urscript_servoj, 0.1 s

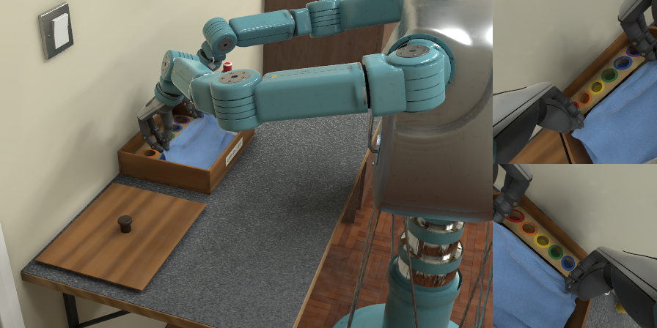R joints 79 9 -75 59 49 -73 50, 633 -63 74, -21 0 -98, 98 0 -21, 0, tips 15 40 124, 22 47 124, 4 47 126. L joints 87 20 -91 66 61 -65 53, 633 119 77, -20 0 -98, -98 0 20, 0, tips 13 -40 125, 21 -48 125, 4 -49 126. Torso joints 276. Base. Camera -27 1277 845, 31 -79 -53, -93 -37 1
servoj([1.3848, 0.1643, -1.3171, 1.0237, 0.8541, -1.2659, 0.8728]) # right
rq_move(255) # right
set_thumb([0.015, 0.040, 0.124]) # right
set_index([0.022, 0.047, 0.124]) # right
set_middle([0.004, 0.047, 0.126]) # right
servoj([1.5197, 0.3439, -1.5809, 1.1514, 1.0726, -1.1350, 0.9247]) # left
rq_move(255) # left
set_thumb([0.013, -0.040, 0.125]) # left
set_index([0.021, -0.048, 0.125]) # left
set_middle([0.004, -0.049, 0.126]) # left
set_torso([0.276])
set_base([0.000, 0.000, 0.0000])

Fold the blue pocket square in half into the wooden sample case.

servoj([1.3847, 0.1297, -1.3124, 0.9373, 0.8673, -1.2385, 0.8284]) # right
set_thumb([0.017, 0.056, 0.118]) # right
set_index([0.020, 0.038, 0.120]) # right
set_middle([0.005, 0.040, 0.122]) # right
servoj([1.5051, 0.3069, -1.5741, 1.0642, 1.0951, -1.1187, 0.8716]) # left
set_thumb([0.017, -0.061, 0.116]) # left
set_index([0.020, -0.036, 0.119]) # left
set_middle([0.005, -0.042, 0.121]) # left
